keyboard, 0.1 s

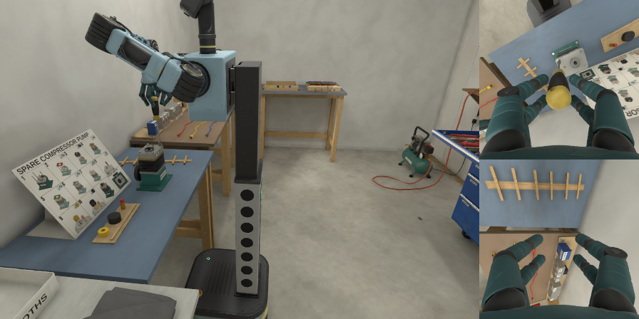R -428 342 1501, -35 93 14, -94 -34 -8, 46, tips 18 -31 131, 19 31 131, -19 31 131, -19 -31 131. L -373 287 1227, 0 100 0, -53 0 -85, 29, tips 18 22 131, 19 -23 131, -19 -23 131, -19 23 131. Base. Camera 667, 0 42 91, 100 0 0

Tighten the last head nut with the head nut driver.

L> x1
